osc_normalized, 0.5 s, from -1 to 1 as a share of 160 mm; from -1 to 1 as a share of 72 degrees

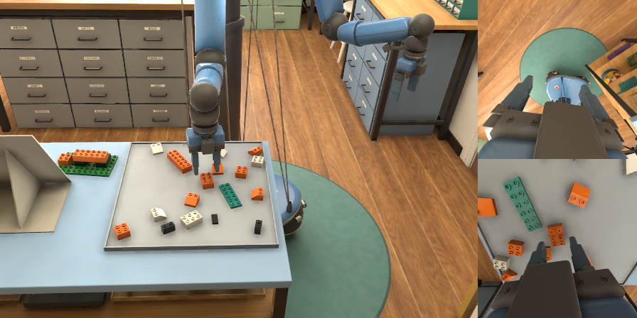R 378 -483 920, 0 0 -100, -48 -88 0, 47. L 551 217 983, 0 0 -100, 0 -100 0, 94. Base. Camera 1158 -1093 1698, -58 55 -60, 67 74 2

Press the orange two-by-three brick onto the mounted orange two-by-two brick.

[-0.002, 0.007, -0.081, 0.000, 0.000, 0.000, -0.01, 0.000, 0.000, 0.000, 0.000, 0.000, 0.000, -1.00, 0.000, 0.000, 0.000]
